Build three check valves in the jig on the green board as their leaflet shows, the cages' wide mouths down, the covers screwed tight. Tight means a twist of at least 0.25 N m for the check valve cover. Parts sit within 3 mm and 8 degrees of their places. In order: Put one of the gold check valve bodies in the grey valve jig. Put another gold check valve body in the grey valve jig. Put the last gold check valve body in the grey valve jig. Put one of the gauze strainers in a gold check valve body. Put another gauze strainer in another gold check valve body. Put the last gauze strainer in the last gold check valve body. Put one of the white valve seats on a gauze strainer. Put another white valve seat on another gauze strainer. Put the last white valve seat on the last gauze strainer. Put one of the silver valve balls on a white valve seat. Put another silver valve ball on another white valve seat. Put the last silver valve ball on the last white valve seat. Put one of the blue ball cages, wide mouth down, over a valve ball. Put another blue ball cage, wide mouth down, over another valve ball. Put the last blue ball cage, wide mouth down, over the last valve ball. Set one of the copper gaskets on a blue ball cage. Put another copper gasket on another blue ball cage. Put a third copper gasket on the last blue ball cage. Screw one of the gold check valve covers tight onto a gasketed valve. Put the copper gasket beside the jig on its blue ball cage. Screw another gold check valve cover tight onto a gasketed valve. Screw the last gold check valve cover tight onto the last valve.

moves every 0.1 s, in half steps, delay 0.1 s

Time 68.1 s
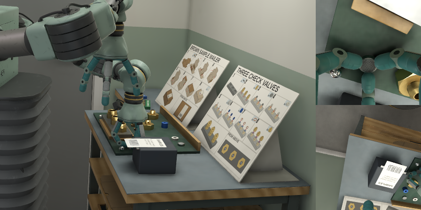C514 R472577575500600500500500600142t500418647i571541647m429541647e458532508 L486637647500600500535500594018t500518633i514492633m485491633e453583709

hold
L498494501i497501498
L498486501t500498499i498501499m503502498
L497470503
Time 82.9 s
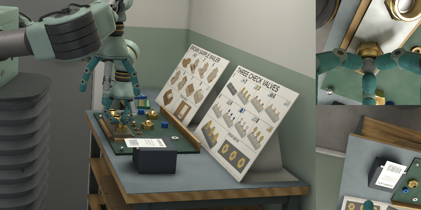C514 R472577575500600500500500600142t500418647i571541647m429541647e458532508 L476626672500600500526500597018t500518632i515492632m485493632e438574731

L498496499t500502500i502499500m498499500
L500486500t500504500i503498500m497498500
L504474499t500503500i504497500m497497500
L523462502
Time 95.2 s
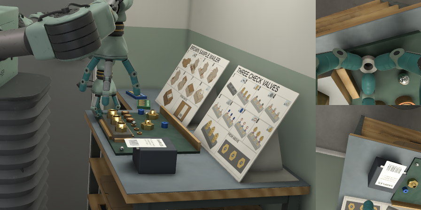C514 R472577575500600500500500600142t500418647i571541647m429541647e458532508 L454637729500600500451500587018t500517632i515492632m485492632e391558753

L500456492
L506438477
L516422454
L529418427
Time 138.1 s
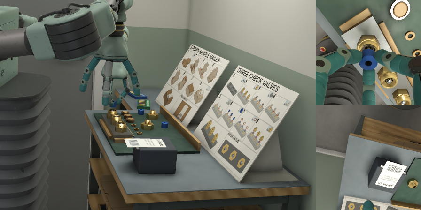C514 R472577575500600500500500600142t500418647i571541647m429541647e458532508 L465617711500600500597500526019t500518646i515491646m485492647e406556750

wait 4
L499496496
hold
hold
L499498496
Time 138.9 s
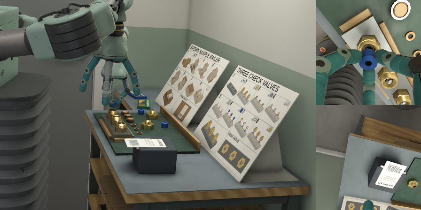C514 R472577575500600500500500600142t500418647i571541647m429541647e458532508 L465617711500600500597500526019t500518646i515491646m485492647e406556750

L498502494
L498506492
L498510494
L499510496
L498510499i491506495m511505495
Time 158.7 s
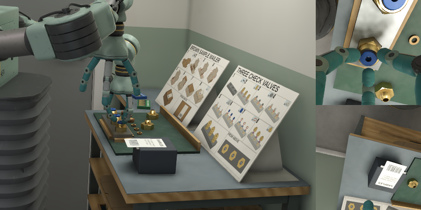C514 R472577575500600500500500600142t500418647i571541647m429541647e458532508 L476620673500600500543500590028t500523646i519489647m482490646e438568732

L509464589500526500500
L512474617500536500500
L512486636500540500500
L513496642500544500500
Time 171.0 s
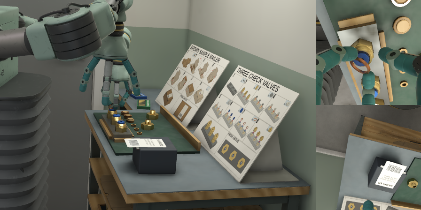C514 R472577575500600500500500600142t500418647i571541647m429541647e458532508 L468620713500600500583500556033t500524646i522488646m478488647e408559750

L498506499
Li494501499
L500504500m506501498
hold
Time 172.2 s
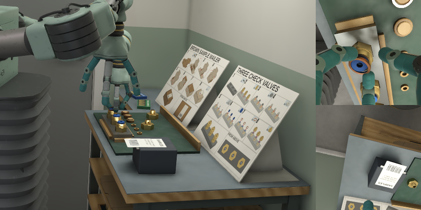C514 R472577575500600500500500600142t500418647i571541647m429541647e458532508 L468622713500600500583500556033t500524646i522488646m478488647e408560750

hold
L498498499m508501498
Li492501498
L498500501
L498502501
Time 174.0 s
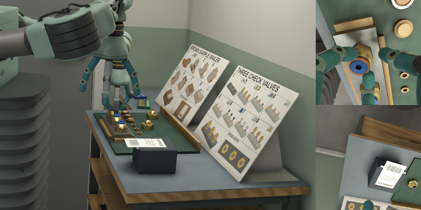C514 R472577575500600500500500600142t500418647i571541647m429541647e458532508 L468624713500600500583500556032t500524646i521488646m479488647e408560750

hold
hold
Lt500503500i494499498m506499497
Lt500507500i498497498m502497498
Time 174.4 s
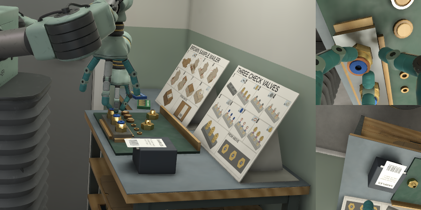C514 R472577575500600500500500600142t500418647i571541647m429541647e458532508 L468624713500600500583500556033t500524647i521487646m479488647e408560750

Li499497498m501497498
L497496497i500497499m501497499
L497484497i500498500m500497499
L498472499i501498500m500498500
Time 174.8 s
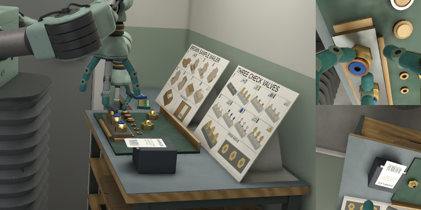C514 R472577576500600500500500600142t500418647i571541647m429541647e458532508 L468623713500600500583500556041t500531647i523485645m477485645e408560750

L501462512500508500500i501499500m499498500
L505462532500516500500i502499500
L514468563500530500500i502500501m498500501
L519478590500544500500i502501501m497501501
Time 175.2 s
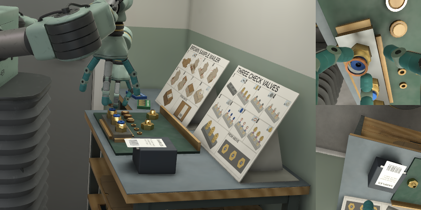C514 R472577575500600500500500600142t500418647i571541647m429541647e458532508 L469618717500600500587500550043t500531647i524483646m476483645e407558750

L523492612500554500500i502501501m497502501
L526504620502560499500
L524518614501556498500
L520526600501550498500
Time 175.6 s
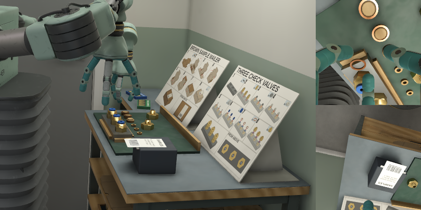C514 R472577576500600500500500600142t500418647i571541647m429541647e458532508 L473619735500600500597500523045t500531647i526484646m474485646e404557751

L511532570502536499500
L506534542
L502524516502510499500
hold
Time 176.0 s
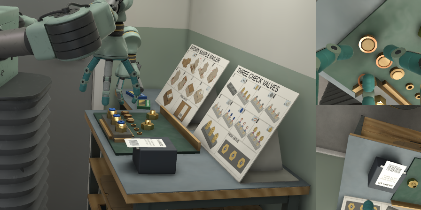C514 R472577576500600500500500600142t500418647i571541647m429541647e458532508 L475624744500600500600500507045t500531647i526484647m474485646e405558751

hold
hold
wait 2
L498514499t500497500i498502500m503501500
L498532499t500497499i496503499m504502499
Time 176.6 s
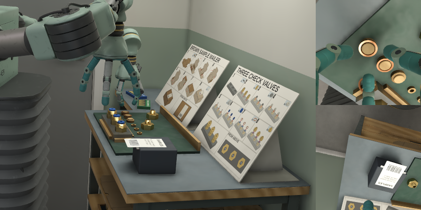C514 R472577575500600500500500600142t500418647i571541647m429541647e458532508 L475625744500600500600500507045t500531647i526484647m474485646e405558751

L498544499t500497500i498502500m502501500
L498546499t500497499i497502499m503502499
L499536498t500500501i500500501m500500501
L499526498
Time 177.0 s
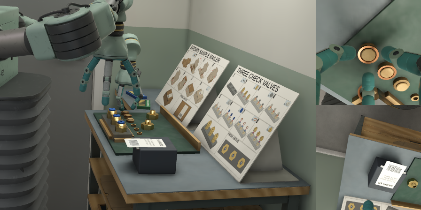C514 R472577576500600500500500600142t500418647i571541647m429541647e458532508 L475631744500600500600500507037t500527646i523487646m477487646e406561750

L497514497
hold
hold
hold
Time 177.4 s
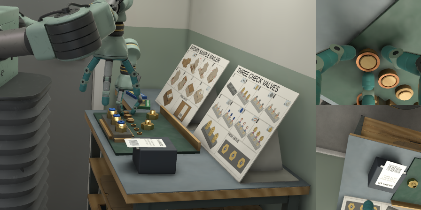C514 R472577576500600500500500600142t500418647i571541647m429541647e458532508 L475634744500600500600500507039t500528647i524486647m476486647e406561750

hold
Lt500494500i495503500m505503500
hold
Lt500494500i495503500m505503500
Lt500494500i494503500m505503500
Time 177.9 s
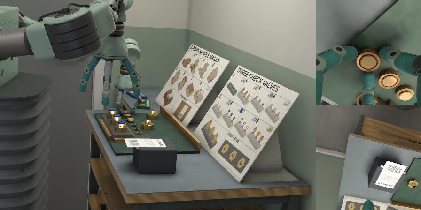C514 R472577575500600500500500600142t500418647i571541647m429541647e458532508 L475634744500600500600500507030t500523647i520489647m480488647e406561750

Lt500498499i497502499m503501499
Lt500495497i493504496m507504496
Lt500493496i490506494m510506494
Li491505495m509505496
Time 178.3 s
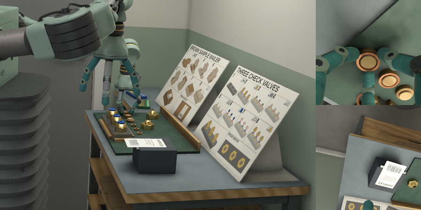C514 R472577575500600500500500600142t500418647i571541647m429541647e458532508 L475634744500600500600500507027t500522647i519489647m481489647e406561750

L499492498
L499486498m508505497
L499474496
L497460490
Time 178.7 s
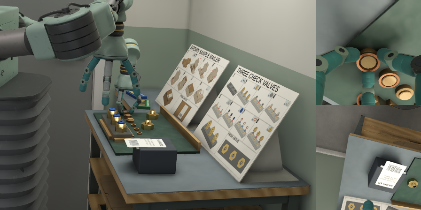C514 R472577576500600500500500600142t500418647i571541647m429541647e458532508 L475634744500600500600500507027t500521646i519490646m481489647e406561750

L496444472
L493432446
L491428415
L488432391
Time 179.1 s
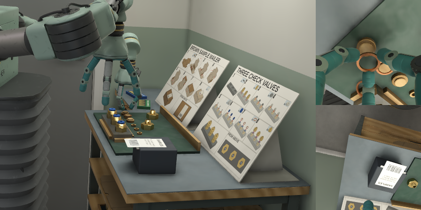C514 R472577576500600500500500600142t500418647i571541647m429541647e458532508 L475626740500600500600500507027t500521646i518489646m481489647e405559751

L486442377e529488492
L485452367e537490490
L484462363
L483472361
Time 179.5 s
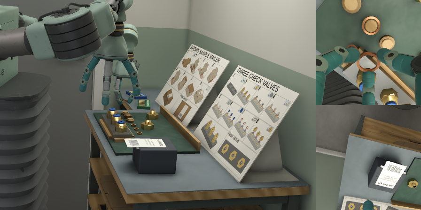C514 R472576575500600500500500600142t500418647i571541647m429541647e458532508 L473617721501600501600499507027t500521646i518489646m481489647e409557749

L486482363
L486494369
L489508387
L489522416
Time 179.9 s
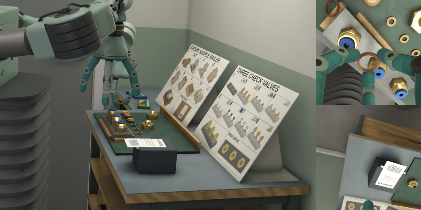C514 R472577575500600500500500600142t500418647i571541647m429541647e458532508 L471615700500600501600500507027t500521646i518489646m481489647e419559745

L492528448
L495528474
L497520488
hold
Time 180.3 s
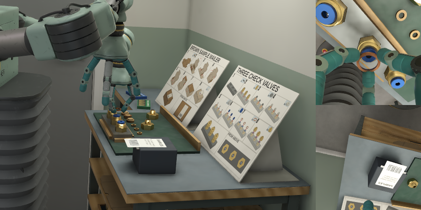C514 R472577575500600500500500600142t500418647i571541647m429541647e458532508 L470619692500600500600500507027t500521646i518489646m481489647e423562743

hold
hold
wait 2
L498500501
L499504502
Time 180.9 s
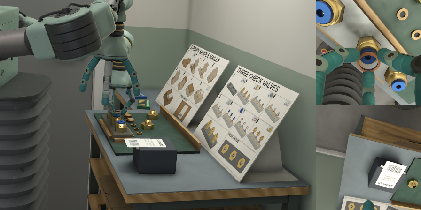C514 R472577575500600500500500600142t500418647i571541647m429541647e458532508 L470620691500600500600500507027t500521646i518489646m481489647e423562743

L499510502
L498512501i493505497m509505496
L498512499
L498510499
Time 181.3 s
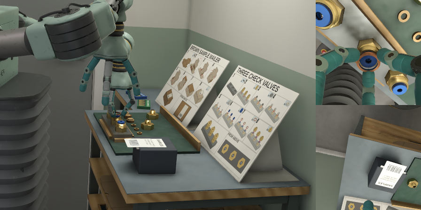C514 R472577575500600500500500600142t500418647i571541647m429541647e458532508 L470622692500600500600500507027t500521646i519490646m481489647e422563743

L499506498
L499502498
hold
hold
Lt500495498i494503498m507504497
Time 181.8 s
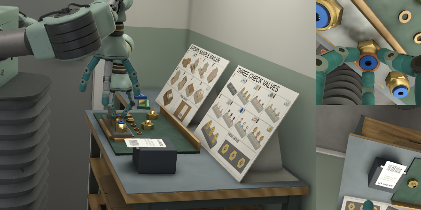C514 R472577575500600500500500600142t500418647i571541647m429541647e458532508 L470623692500600500600500507027t500521646i519490646m482489646e422563743

Lt500498499i498501499m502501499
L498498499t500501500i501500500m499500500
L498496499t500502500i502499500m498499500
L498486501t500503500i503499500m497499500
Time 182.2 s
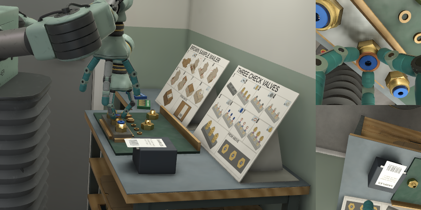C514 R472577575500600500500500600142t500418647i571541647m429541647e458532508 L471623692500600500600500507029t500522646i520489647m480488647e422563743

L500472506t500504500i503498500m497498500
L504462528500496500500m497498500
L508460558500492500500
L517468595500488500500t500501500i501499500
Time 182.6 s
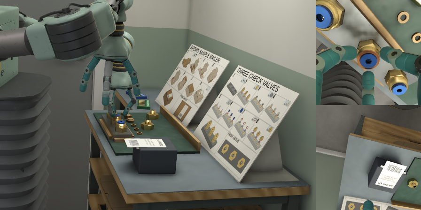C514 R472577575500600500500500600142t500418647i571541647m429541647e458532508 L471620694500600500600500508037t500526647i523487647m477487647e421561744

L522478623500484500500
L525492640500482500500
L524502645500482500500
L525516639500484500500
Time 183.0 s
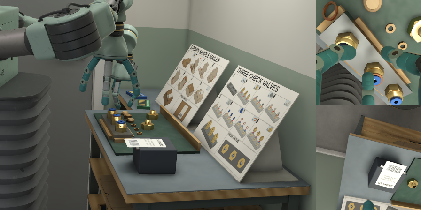C514 R472577576500600500500500600142t500418647i571541647m429541647e458532508 L475617712500600500599500516038t500527647i524487647m477486647e413558748

L520528623500486500500
L514536587502490499500
L507538554
L503528524501496498500
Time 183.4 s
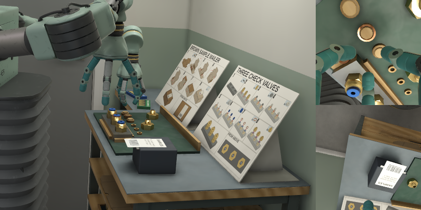C514 R472577576500600500500500600142t500418647i571541647m429541647e458532508 L478622731499600499597501523038t500527647i524487647m477486647e410559749

hold
hold
hold
hold
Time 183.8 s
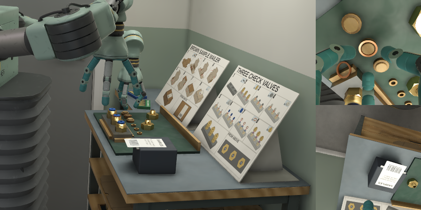C514 R472577575500600500500500600142t500418647i571541647m429541647e458532508 L478625733500600499597500524038t500527647i524487647m477486647e409560749

L497514497
L497530497
L497544497
L499544498
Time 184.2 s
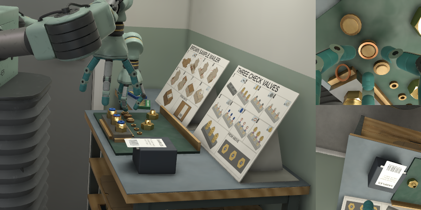C514 R472577575500600500500500600142t500418647i571541647m429541647e458532508 L478629733500600500597500524038t500527647i524487647m477486647e410561749

L499536498
L499526498
hold
hold
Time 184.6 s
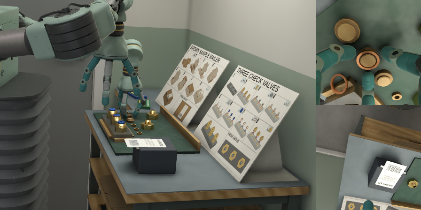C514 R472577576500600500500500600142t500418647i571541647m429541647e458532508 L478634733500600500597500524038t500527647i524487647m477486647e410563749

hold
L498498499
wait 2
Lt500495500i495503500m504503500
hold
Lt500495500i495503500m504503500
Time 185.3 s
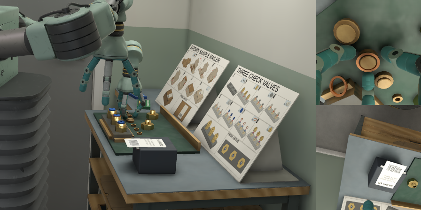C514 R472577575500600500500500600142t500418647i571541647m429541647e458532508 L478634733500600500597500524034t500525647i522488647m478487647e410563749

Lt500495500i495503500m504502500
Lt500499500i498501499m502501500
Lt500496498i494503497m506503497
Lt500494497i490505495m509505495
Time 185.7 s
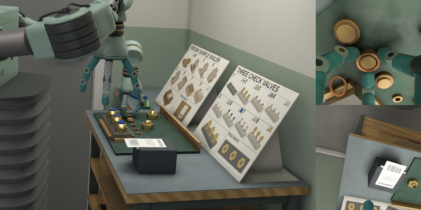C514 R472577575500600500500500600142t500418647i571541647m429541647e458532508 L478634733500600500597500524028t500522647i519489647m480489647e410563749

Li491505496
L499492498
L497484497m507504497
L498470492
